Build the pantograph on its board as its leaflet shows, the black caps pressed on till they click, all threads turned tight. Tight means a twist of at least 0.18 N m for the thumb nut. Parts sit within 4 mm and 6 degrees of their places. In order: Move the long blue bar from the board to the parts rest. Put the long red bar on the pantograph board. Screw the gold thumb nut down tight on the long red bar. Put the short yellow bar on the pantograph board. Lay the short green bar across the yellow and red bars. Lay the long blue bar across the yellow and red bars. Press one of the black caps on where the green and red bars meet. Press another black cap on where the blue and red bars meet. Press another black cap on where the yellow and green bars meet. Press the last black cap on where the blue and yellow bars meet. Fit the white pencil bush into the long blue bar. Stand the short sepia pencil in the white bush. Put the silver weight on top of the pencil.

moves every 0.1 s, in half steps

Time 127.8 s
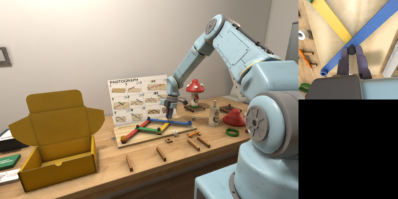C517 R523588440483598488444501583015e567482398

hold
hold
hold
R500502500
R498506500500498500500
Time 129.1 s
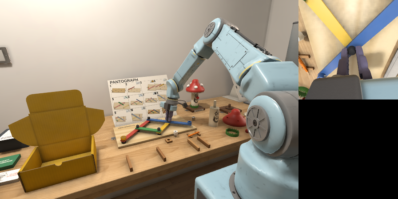C517 R523592440483598488443500582015e567485399

R502522500
R502524500
R500526498
R500500500
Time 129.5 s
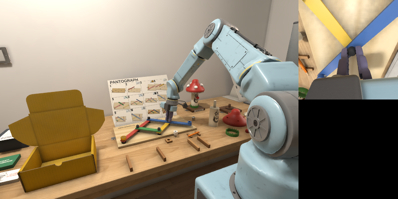C517 R523592440483598488444500583015e567485399

hold
R500502500500500500500
hold
hold
hold
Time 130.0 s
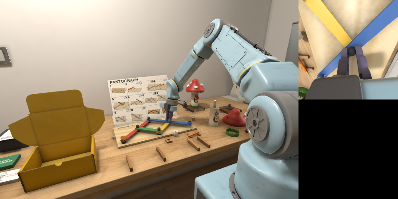C517 R523592440483598488443500582014e567485399

R500502498500500500510
R500502498500500500508
hold
hold
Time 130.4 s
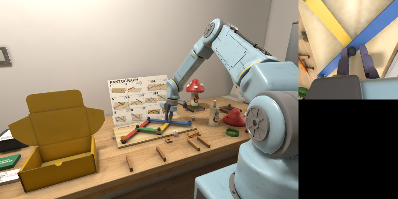C517 R523592440483598488443500582023e567485399

R500500500500500498500
R502494500504500492500
R502488502511500484500
R504482502513500481500
